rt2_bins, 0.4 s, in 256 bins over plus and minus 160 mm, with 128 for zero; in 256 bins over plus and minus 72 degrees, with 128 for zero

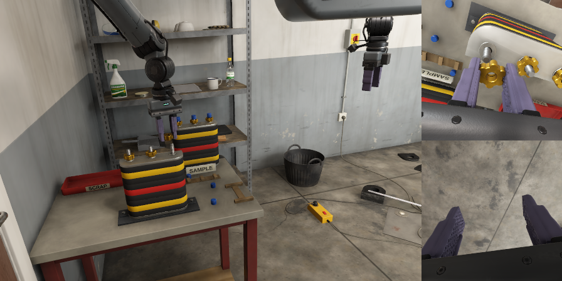R 360 -300 348, 0 0 -100, 65 -76 0, 76. L 209 446 266, 0 0 -100, -32 95 0, 31. Base. Camera -668 359 573, 93 -5 -36, -7 -100 -5

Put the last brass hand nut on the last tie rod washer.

0 128 128 128 128 128 128 49 125 122 124 128 128 132 254 128 128 128
